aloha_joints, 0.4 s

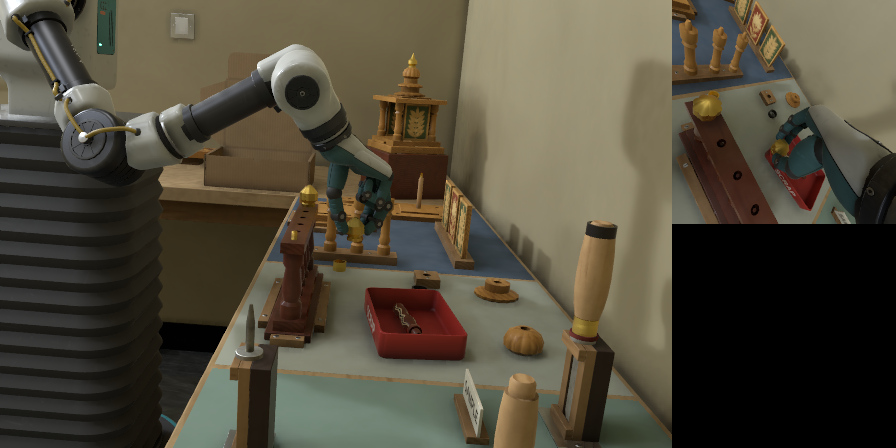R joints 35 26 87 44 -88 -28, 575 -341 906, 0 0 -100, 85 52 0, 20, tips 15 28 124, 23 63 125, 6 64 125, -10 42 56, -22 42 51. Torso joints 336. Base. Camera 568 -1233 1117, -2 97 -23, 100 4 7
[0.611, 0.455, 1.526, 0.768, -1.530, -0.489, 0.21, 0.015, 0.028, 0.124, 0.023, 0.063, 0.125, 0.006, 0.064, 0.125, -0.010, 0.042, 0.056, -0.022, 0.042, 0.051, 0.336, 0.000, 0.000, 0.000]

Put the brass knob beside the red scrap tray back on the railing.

[0.420, 0.732, 1.758, 0.798, -1.434, -0.021, 0.06, 0.017, 0.043, 0.120, 0.022, 0.056, 0.123, 0.006, 0.056, 0.122, -0.011, 0.042, 0.057, -0.022, 0.042, 0.051, 0.336, 0.000, 0.000, 0.000]
